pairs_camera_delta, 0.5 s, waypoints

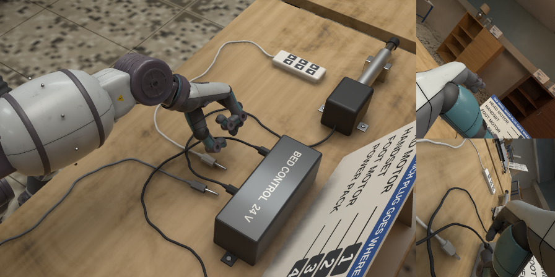R 46 5 1068, 47 79 39, 58 -61 54, 9, tips 24 37 133, 26 79 135, 9 54 89. L 10 -418 982, 21 86 -47, -98 16 -15, 119, tips 21 13 152, 30 -130 154, 6 -130 154. Camera 871, 3 -67 -74

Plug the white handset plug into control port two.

R: position x=-41 y=+7 z=+12 rotation rx=-0.7 ry=+0.7 rz=-0.9 grip=+1 thumb thumb_x=+0 thumb_y=+0 thumb_z=+0 index index_x=+0 index_y=+0 index_z=+0 middle middle_x=+0 middle_y=+0 middle_z=+4 | L: position x=+0 y=-1 z=+0 rotation rx=+0.1 ry=-0.1 rz=-0.1
